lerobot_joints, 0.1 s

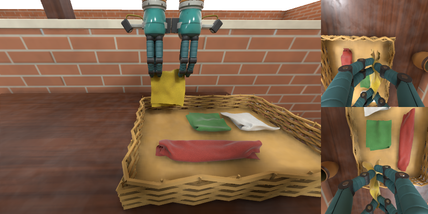R joints 115 38 -104 71 -63 73 49, 552 -75 195, 3 0 -100, -100 -1 -3, 0, tips 0 -7 144, 12 7 146, -12 9 146. L joints 101 28 -74 64 93 -91 -122, 548 15 195, 2 0 -100, 100 2 2, 0, tips 0 8 143, 12 -9 145, -12 -8 145. Torso joints 479. Base. Head 0 29. Camera 199 0 260, 88 0 -48, 0 -100 0
{"right_j1.pos": 115.1, "right_j2.pos": 37.5, "right_j3.pos": -104.3, "right_j4.pos": 71.1, "right_j5.pos": -62.8, "right_j6.pos": 73.1, "right_j7.pos": 48.7, "right_grip.pos": 0, "right_thumb_x.pos": 0.0, "right_thumb_y.pos": -6.9, "right_thumb_z.pos": 143.7, "right_index_x.pos": 11.5, "right_index_y.pos": 7.0, "right_index_z.pos": 145.8, "right_middle_x.pos": -11.5, "right_middle_y.pos": 8.5, "right_middle_z.pos": 146.2, "left_j1.pos": 100.7, "left_j2.pos": 28.0, "left_j3.pos": -73.6, "left_j4.pos": 63.8, "left_j5.pos": 92.8, "left_j6.pos": -91.4, "left_j7.pos": -122.3, "left_grip.pos": 0, "left_thumb_x.pos": 0.0, "left_thumb_y.pos": 7.5, "left_thumb_z.pos": 142.8, "left_index_x.pos": 11.5, "left_index_y.pos": -8.6, "left_index_z.pos": 145.0, "left_middle_x.pos": -11.5, "left_middle_y.pos": -7.5, "left_middle_z.pos": 144.7, "t1.pos": 478.9, "forward.pos": 0.0, "left.pos": 0.0, "turn_left.pos": 0.0, "pan.pos": 0.0, "tilt.pos": 28.7}

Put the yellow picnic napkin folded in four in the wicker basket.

{"right_j1.pos": 113.5, "right_j2.pos": 36.4, "right_j3.pos": -104.8, "right_j4.pos": 69.8, "right_j5.pos": -64.2, "right_j6.pos": 71.1, "right_j7.pos": 48.5, "right_grip.pos": 0, "right_thumb_x.pos": 0.0, "right_thumb_y.pos": 2.2, "right_thumb_z.pos": 139.5, "right_index_x.pos": 11.5, "right_index_y.pos": -0.8, "right_index_z.pos": 142.6, "right_middle_x.pos": -11.5, "right_middle_y.pos": -0.4, "right_middle_z.pos": 142.3, "left_j1.pos": 99.3, "left_j2.pos": 27.5, "left_j3.pos": -74.3, "left_j4.pos": 63.4, "left_j5.pos": 90.7, "left_j6.pos": -89.1, "left_j7.pos": -122.7, "left_grip.pos": 0, "left_thumb_x.pos": 0.0, "left_thumb_y.pos": 0.6, "left_thumb_z.pos": 139.7, "left_index_x.pos": 11.5, "left_index_y.pos": -1.7, "left_index_z.pos": 142.0, "left_middle_x.pos": -11.5, "left_middle_y.pos": -2.0, "left_middle_z.pos": 142.4, "t1.pos": 479.0, "forward.pos": 0.1, "left.pos": 0.0, "turn_left.pos": 0.0, "pan.pos": 0.0, "tilt.pos": 28.6}
